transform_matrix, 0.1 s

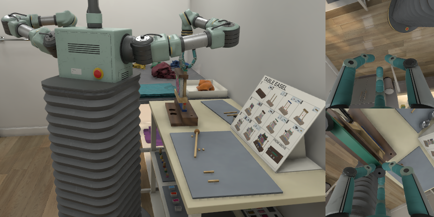R 381 -312 301, 0 0 -100, -76 -65 0, 22, tips 0 -19 145, 17 4 145, -15 14 146. L 318 349 281, 0 0 -100, -71 -71 0, 29, tips 0 22 147, 19 -11 147, -20 -11 147. Base. Camera -1034 -664 571, 89 30 -33, 32 -95 2
right matrix: 0.649 -0.760 0.005 0.381 -0.760 -0.649 -0.002 -0.312 0.005 -0.003 -1.000 0.301; gripper: 0.022; thumb: 0.000 -0.019 0.145; index: 0.017 0.004 0.145; middle: -0.015 0.014 0.146
left matrix: 0.707 -0.707 -0.001 0.318 -0.707 -0.707 0.002 0.349 -0.002 -0.001 -1.000 0.281; gripper: 0.029; thumb: 0.000 0.022 0.147; index: 0.019 -0.011 0.147; middle: -0.020 -0.011 0.147
base: 0.000 0.000 0.000

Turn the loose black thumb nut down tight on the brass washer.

right matrix: 0.391 -0.921 0.003 0.380 -0.921 -0.391 -0.003 -0.312 0.004 -0.002 -1.000 0.301; gripper: 0.007; thumb: 0.001 -0.004 0.138; index: -0.008 0.008 0.134; middle: -0.003 -0.013 0.133
left middle: -0.019 -0.011 0.146
